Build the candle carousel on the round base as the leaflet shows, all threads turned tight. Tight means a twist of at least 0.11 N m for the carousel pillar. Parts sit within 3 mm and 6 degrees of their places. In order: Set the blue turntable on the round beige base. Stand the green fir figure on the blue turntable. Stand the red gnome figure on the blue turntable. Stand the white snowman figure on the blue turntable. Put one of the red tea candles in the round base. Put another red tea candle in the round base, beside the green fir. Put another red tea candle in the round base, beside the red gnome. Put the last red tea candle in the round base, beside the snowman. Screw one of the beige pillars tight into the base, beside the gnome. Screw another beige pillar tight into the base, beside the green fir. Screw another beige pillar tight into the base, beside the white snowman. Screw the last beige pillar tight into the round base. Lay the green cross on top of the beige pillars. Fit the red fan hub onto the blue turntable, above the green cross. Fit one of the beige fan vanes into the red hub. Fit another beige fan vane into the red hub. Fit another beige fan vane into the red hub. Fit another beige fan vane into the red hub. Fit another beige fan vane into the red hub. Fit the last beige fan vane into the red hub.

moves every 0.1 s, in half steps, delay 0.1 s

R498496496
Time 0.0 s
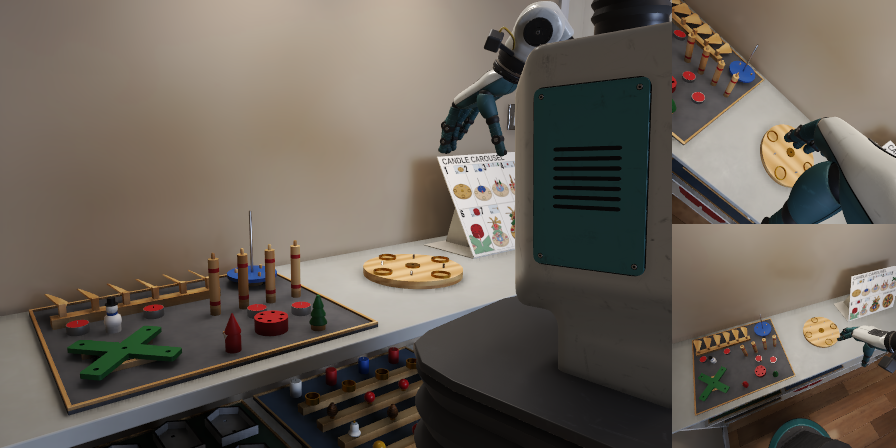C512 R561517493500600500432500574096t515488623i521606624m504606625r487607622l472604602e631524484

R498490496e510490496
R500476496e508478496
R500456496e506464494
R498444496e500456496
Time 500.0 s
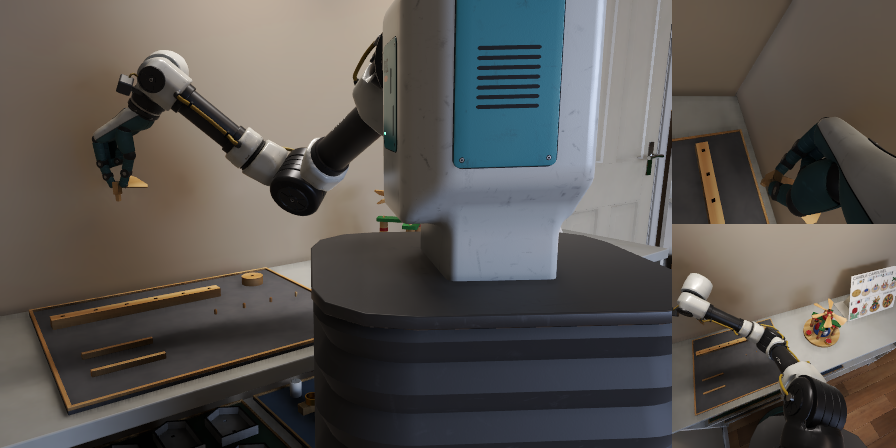C512 R399532505500600500403500523001t515535625i516558626m507544567r490542559l479541554e487532493

B488494442
B487493435
B485493428
B484493423
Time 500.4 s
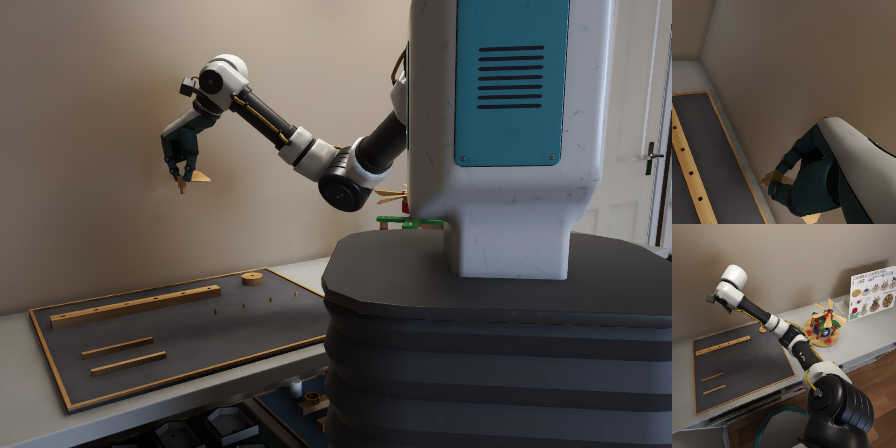C512 R421532525500600500407500536001t515535625i516558626m507544567r490542559l479541554e510532502

B483493420
B483492418
B484492419
B484493421
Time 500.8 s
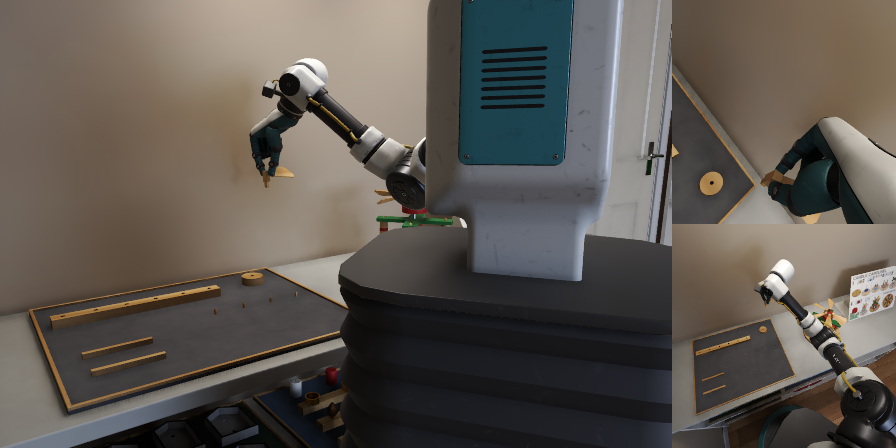C512 R462533550500600500418500557001t515535625i516558626m507544567r490542559l479541554e543532507

B484493425
B485493429
B487494433
B488495441
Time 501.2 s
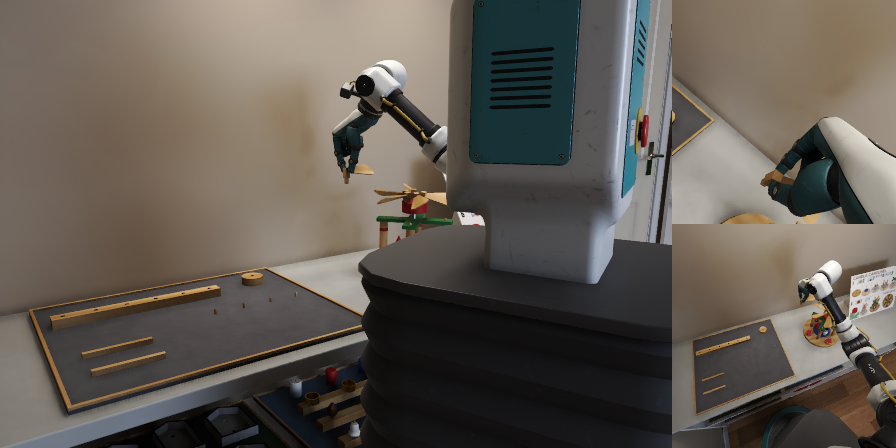C512 R507532566500600500433500574001t515535625i516558626m507544567r490542559l479541554e575532505

B490495450
B491496458
B494497469
B496498480
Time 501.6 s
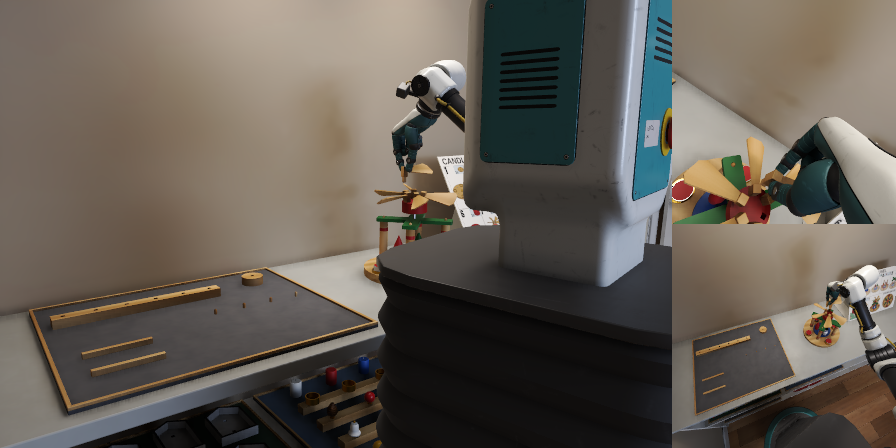C512 R544532570500600500447500585001t515535625i516558626m507544567r490542559l479541554e597532499

B498499490
hold
hold
hold
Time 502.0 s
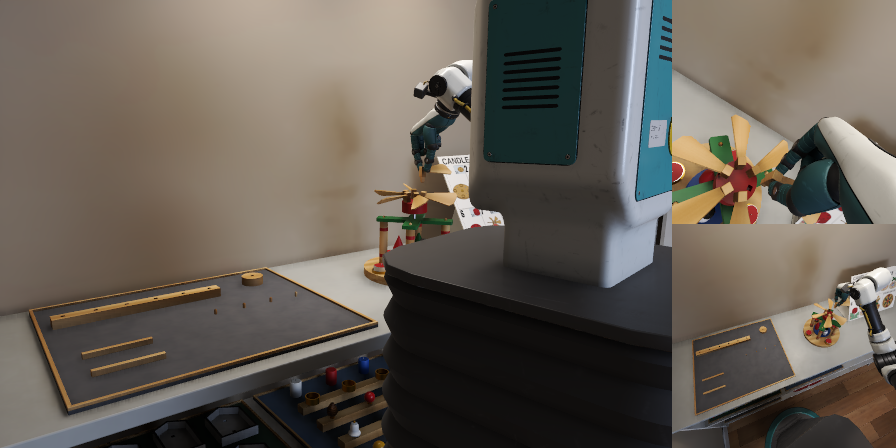C512 R552532570500600500451500587001t515535625i516558626m507544567r490542559l479541554e602532497

hold
hold
R502516496502498500500
R502536494504494500500
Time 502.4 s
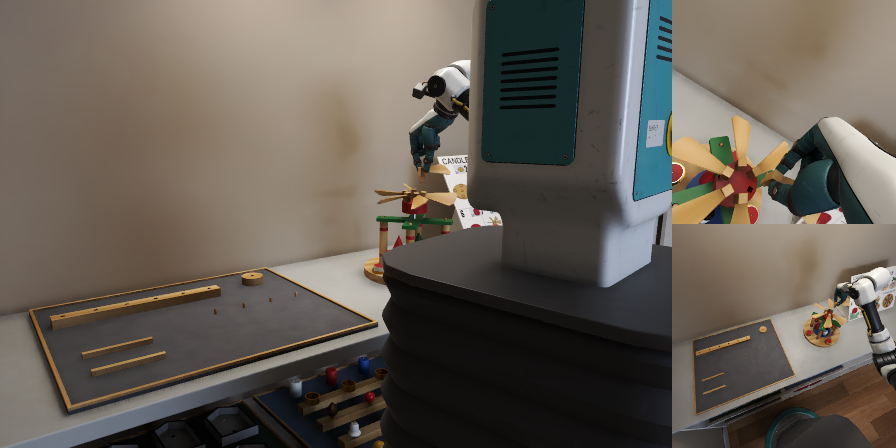C512 R552532570500600500451500587001t515535625i516558626m507544567r490542559l479541554e602532497

R502546494506494500500t500507498
R502538494504494500500
R500522496
hold
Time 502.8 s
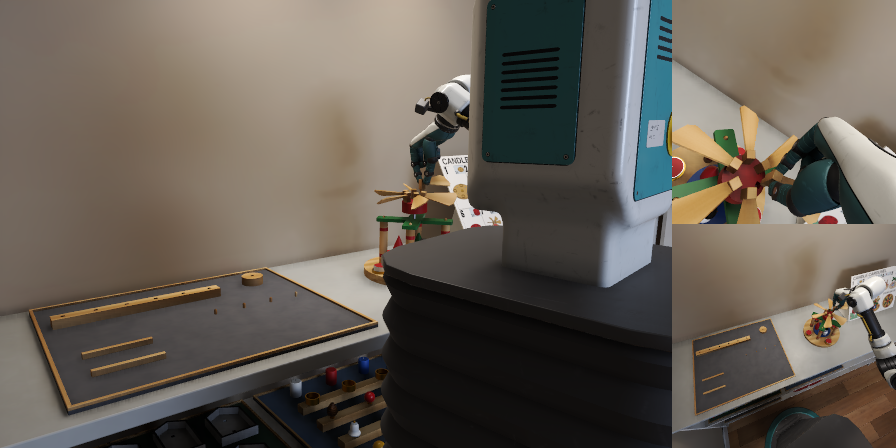C512 R552541570500600503447498585001t515535625i516558626m507544567r490542559l479541554e607535494

hold
hold
R498498494508504500500
R498500490512508499500
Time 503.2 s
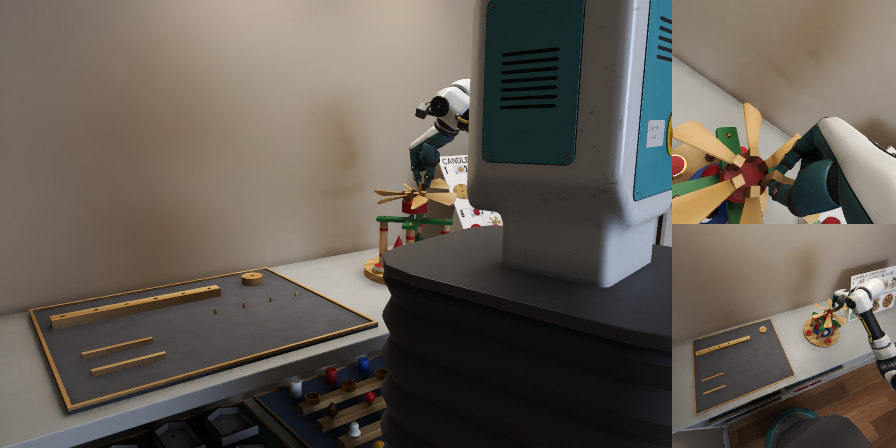C512 R552542570500600503447498585001t515535625i516558626m507544567r490542559l479541554e608535494

R498502490510508500500
R498500494
R500502498
R500502498
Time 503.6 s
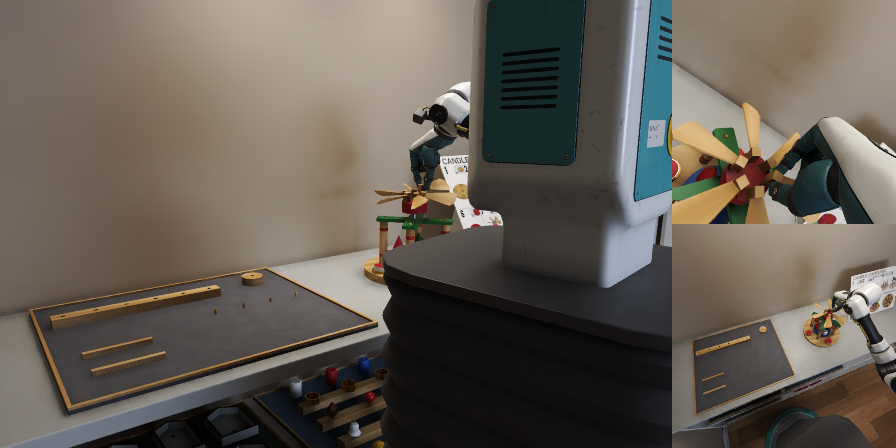C512 R552543569500600509451493587001t515535625i516558626m507544567r490542559l479541554e608537491

R500502498
R500500498
R500500498
hold
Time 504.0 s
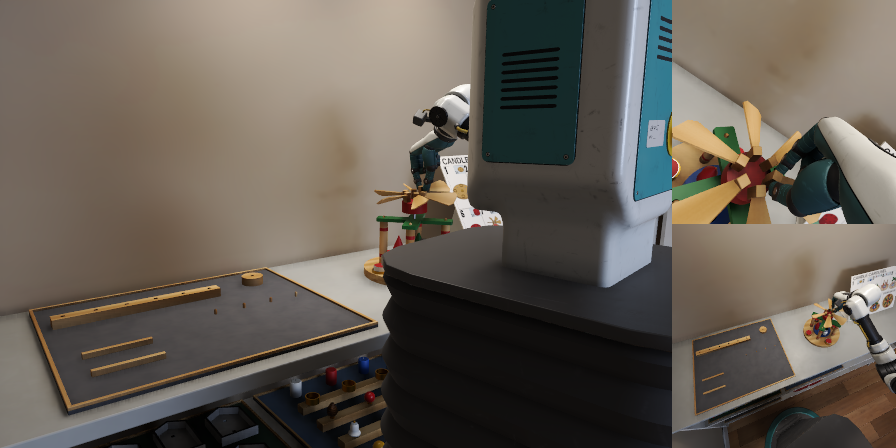C512 R552544569500600508451493587001t515535625i516558626m507544567r490542559l479541554e609538491

hold
hold
R500502498
R500508498
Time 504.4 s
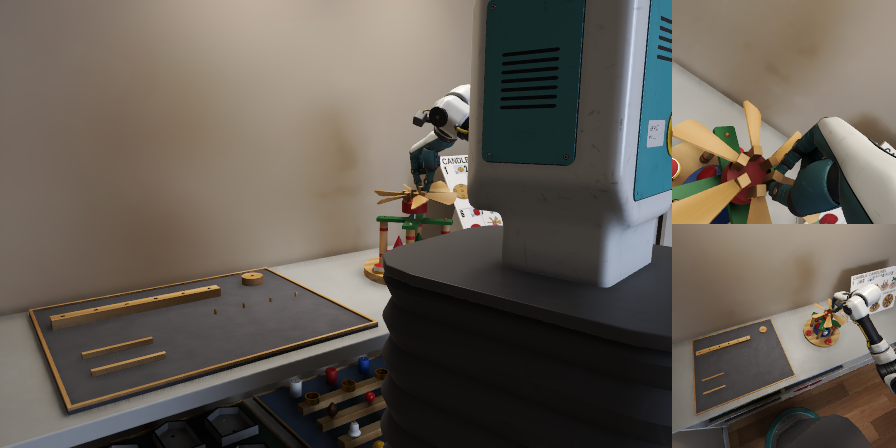C512 R552544569500600508451493587001t515535625i516558626m507544567r490542559l479541554e609538491

R500512498
R500510496t501506498i501494498
Rt500502499i500498499
R498500498t500499500i500501500
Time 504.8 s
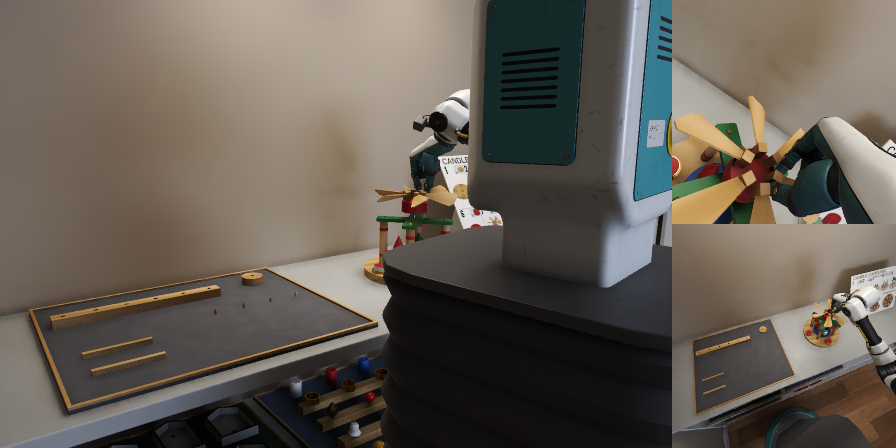C512 R552546569501600508450493587001t515535625i516558626m507544567r490542559l479541554e609539490

R498498498t500497500i500503500
Rt500495500i499505500
hold
hold
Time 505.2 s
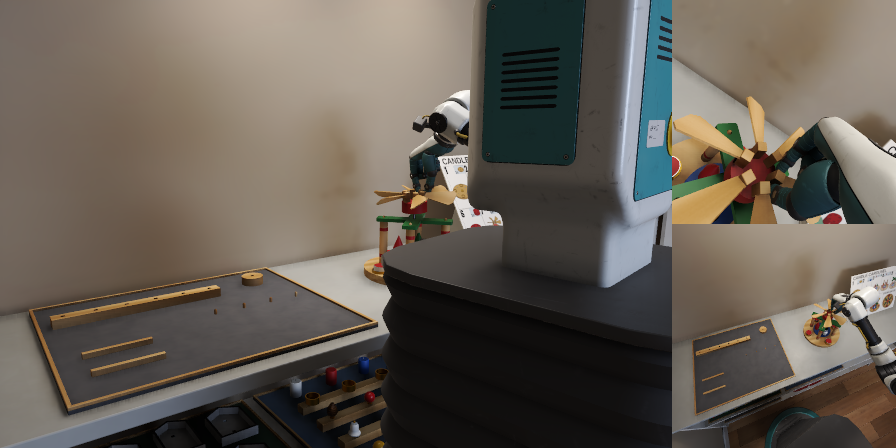C512 R552547569500600508451493587005t515532625i516560626m507544567r490542559l479541554e609539490

Ri500501500
R500496498t501496500i500504500m500500502r500500502l500499501
R502496500t501497500i500503500m500500505
R506496500t500498500m500500505l500500503
R508494502m500499504r500500502
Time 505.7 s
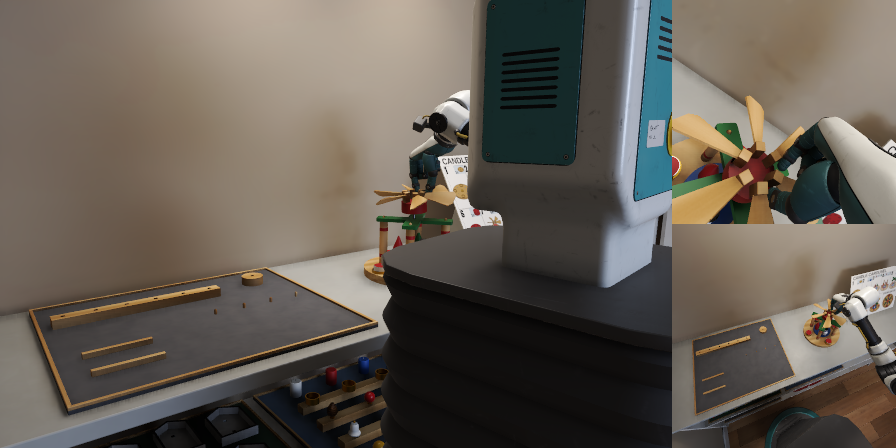C512 R552547569501600508451493587012t515527625i515565626m507544569r490542560l478540555e609539490

R508492502m500500502l500500503
Rt500501500m499500502r500500502
Rr500500502
Rm500500501r500500502
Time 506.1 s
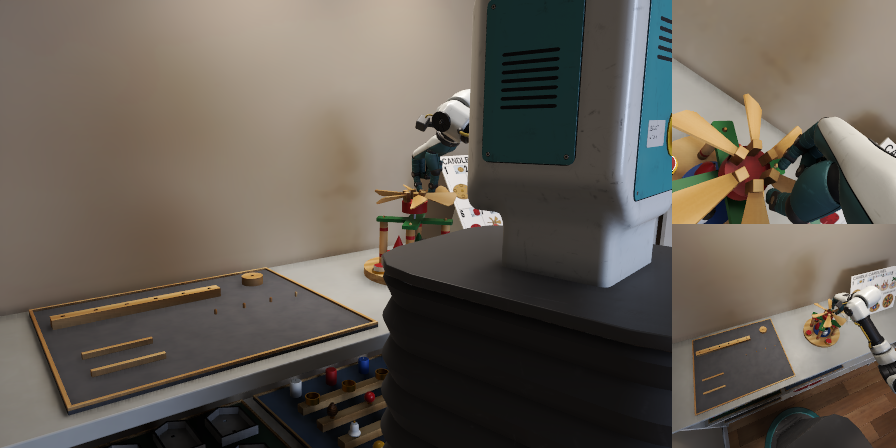C512 R554546570501600508450493587013t515527625i515566626m506543573r490542563l478540558e611537491

Rl501500501
Rr500499501
R498496498498502500500r500499501l501499501
R496498496492504500500
R494498496488506501500r500499501
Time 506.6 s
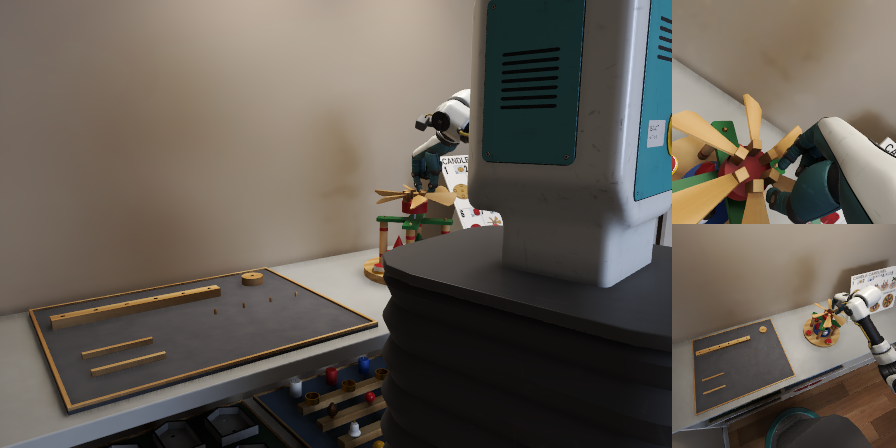C512 R553546570500600507451494587012t515528625i515566626m507543574r490541565l479540559e611537491

R492498496488508501500
R494496498492506500500
R496496496
hold
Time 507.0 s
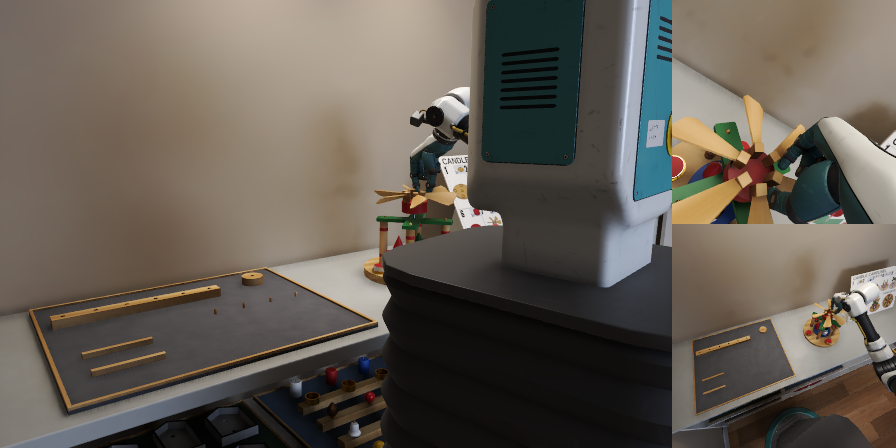C512 R552547570500600500455500589012t515528625i515566626m507543574r490540566l479539559e606538492

hold
Rt500506500i500493500
hold
Rt500506500i501492500
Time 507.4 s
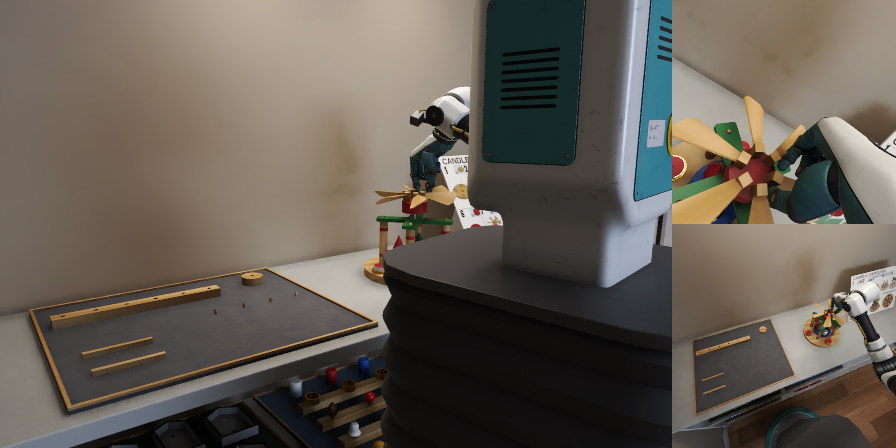C512 R552547570500600500455500589007t515531625i515563626m507543574r490540566l479539559e605538492

Rt500505500i501492500
Rt500505500i501492500
Rt500504499i501494498
Rt500507497i501493497m500500497r500500497l500500498
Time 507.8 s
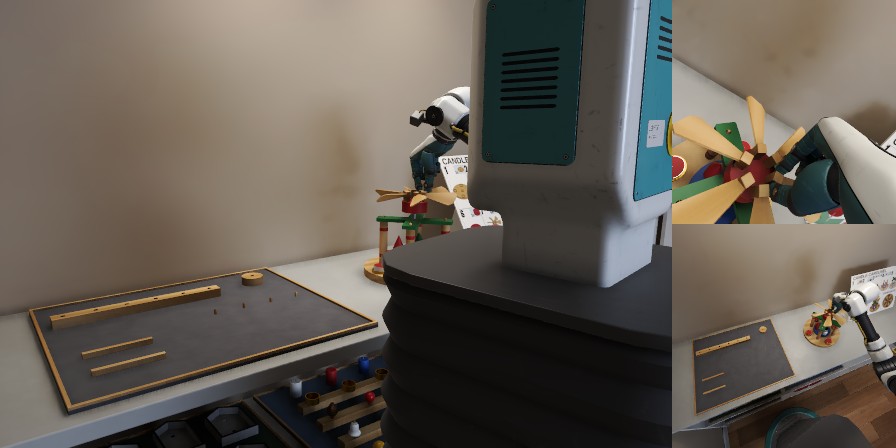C512 R552547570500600500455500589001t515534626i516557627m507543574r490540566l479539559e605538492

Rt501508497
R500496498500496500500t501507498m500500497r500500497l501500497
R498496500500490500500t501506498m500500497r500500497
R498496500500488500500m500500497l501501498
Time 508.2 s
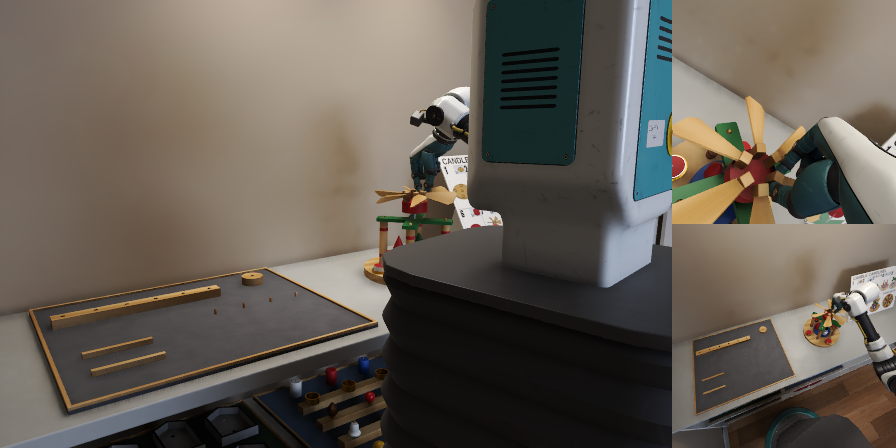C512 R552547570500600500453500588001t515534625i516557626m507543571r490540563l479539557e605538492

hold
Rt500503499i500497499l500500499
Rt500500501i500501500m500500502r500500501l500499501
Rt500498500i500502500
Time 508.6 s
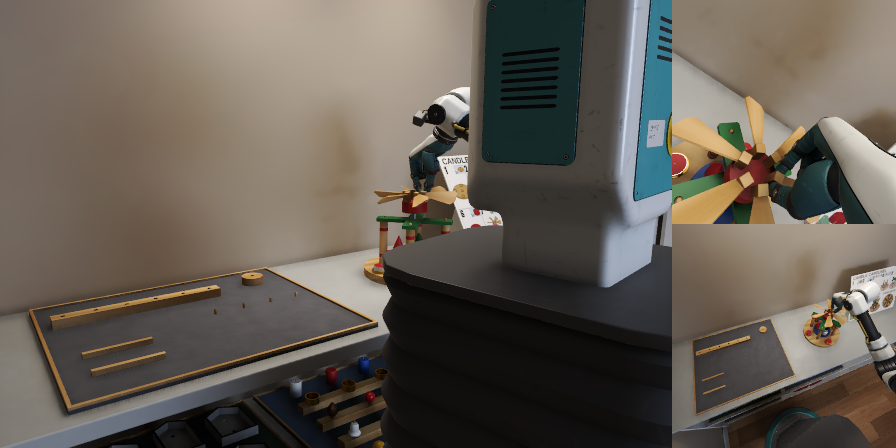C512 R552547570500600500449500586002t515534624i516557626m507544568r490540561l479540555e606537493

Rt500496500i499504500
hold
Rt500498500i499504500r500500501l500500501
Rt500501500m500500501r500500502
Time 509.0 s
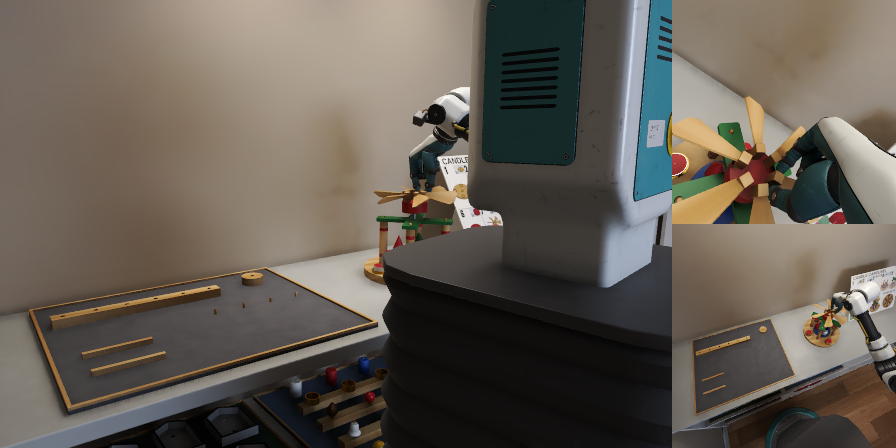C512 R552547570500600500450500586007t515530625i515561626m507544570r490540562l479539556e606537493

hold
R502494498t500498500i500504500m500500502r500500502l500500502
R504494500m500500502
R506494502r500500502
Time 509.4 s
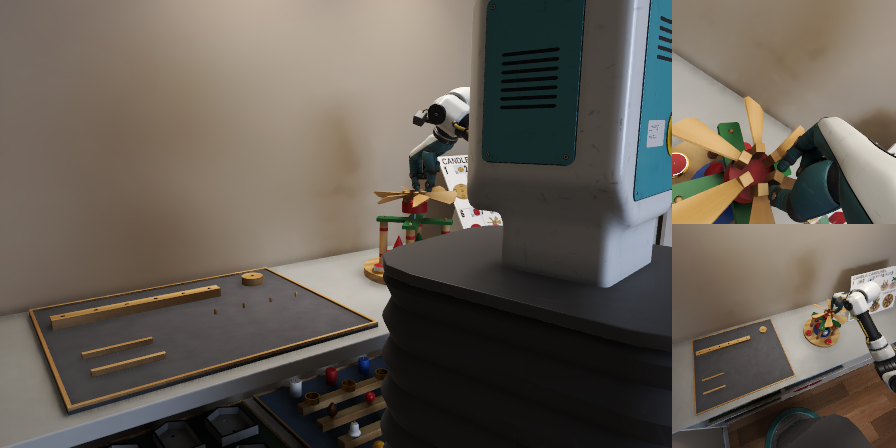C512 R552546570500600500450500586009t515530625i515564626m507544572r490540564l478539558e606537493

R508494502i500500499m499500502
R506494502l501500501
R504494500m500500501
hold
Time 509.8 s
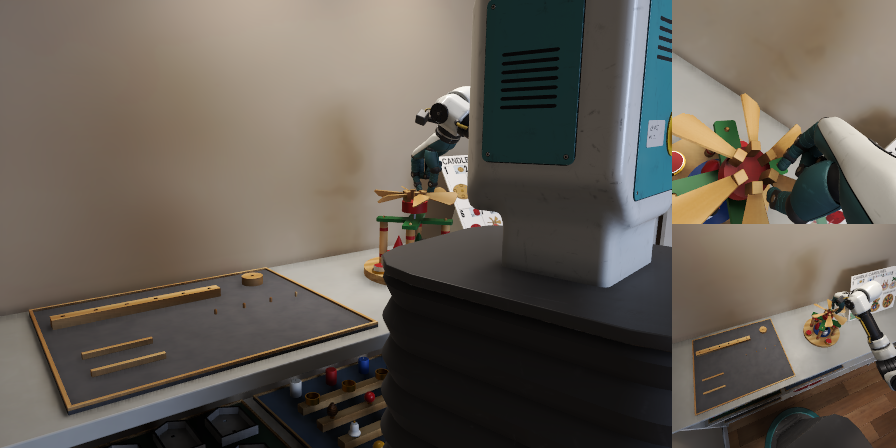C512 R553546571500600500450500586011t515528625i515565625m506544574r490540566l479539559e608536493

hold
hold
R498476496
R500452496
R504426492
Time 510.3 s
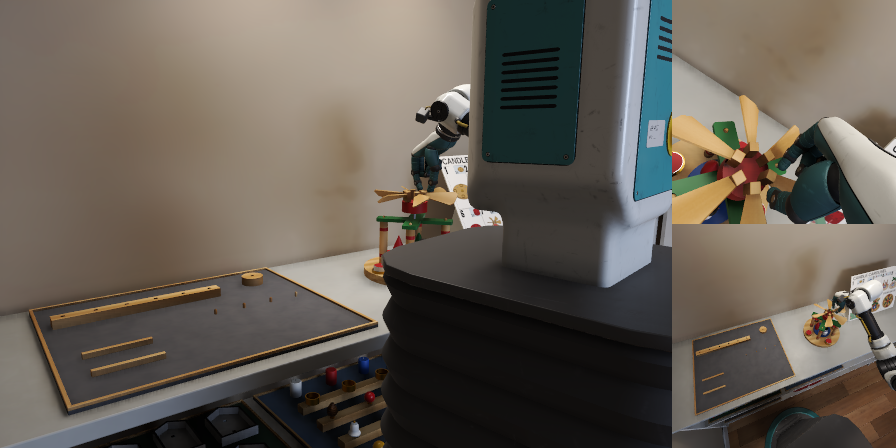C512 R553544571500600500450500586011t515528625i515565625m507544574r490540566l479539560e608535493

R507414486t500494500i499507500
R517410473t500482500i499519500
R524416461t500471500i499529500
R526432461t501467499i500532499
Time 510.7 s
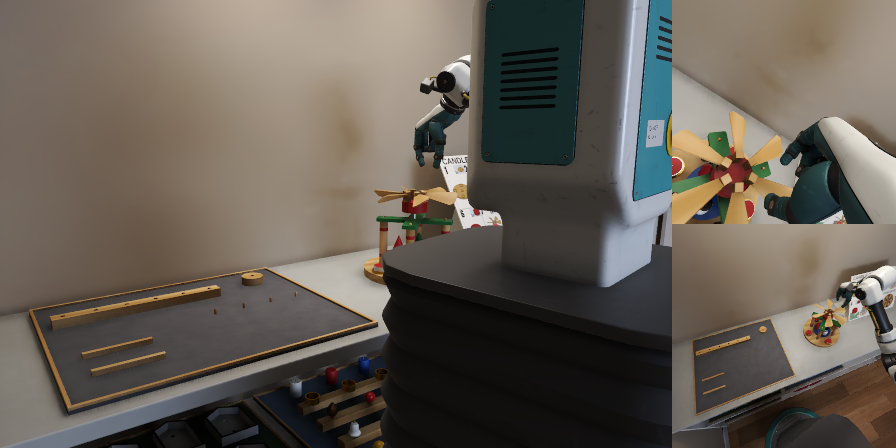C512 R556528568500600500450500586028t515517625i514578625m507544574r490540566l479539560e609529497

R520450467i501522498
R509468480t500488498
R502486492
Ri500503499
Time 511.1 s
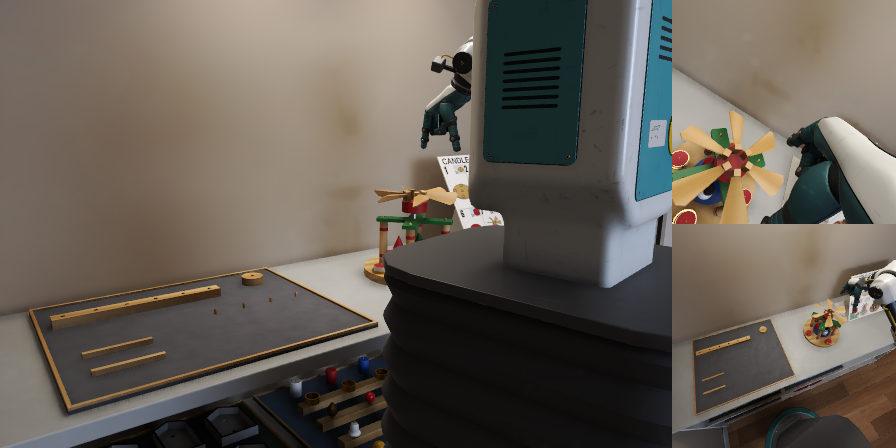C512 R559520562500600501450500586069t515490624i515603625m506544574r490540566l479539560e618521499

hold
hold
hold
hold
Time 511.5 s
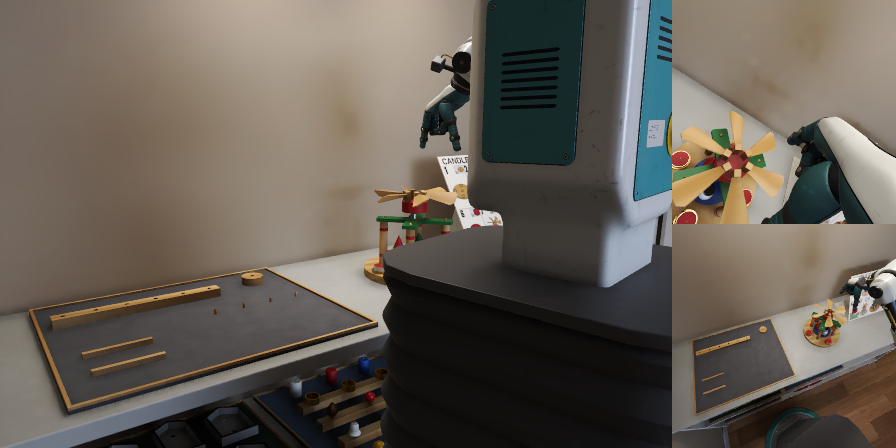C512 R559520563500600500450500586071t515488623i515605624m506544574r490540566l479539560e619520499

hold
hold
hold
hold
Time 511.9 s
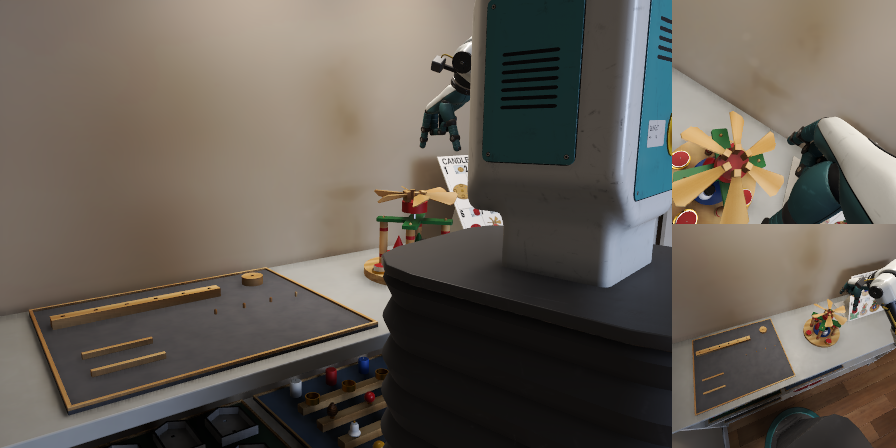C512 R559520563500600500450500586071t515488623i515605624m506544574r490540566l479539560e618520499

hold
hold
hold
hold
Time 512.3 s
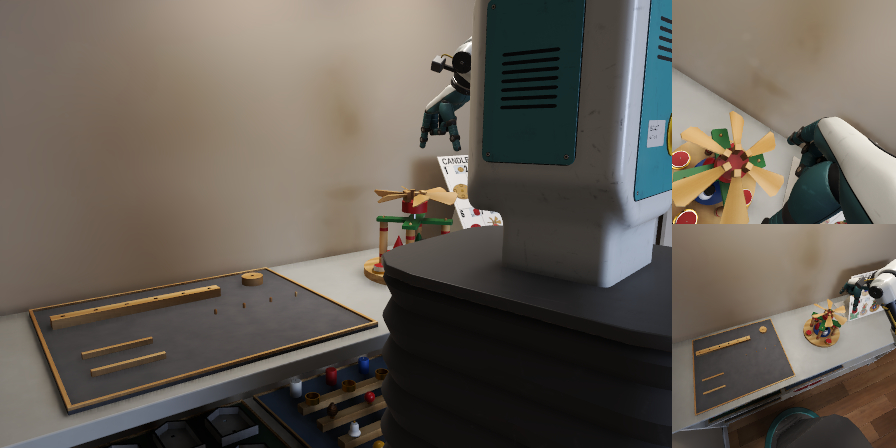C512 R559520563500600500450500586071t515488623i515605624m506544574r490540566l479539560e618520499

done
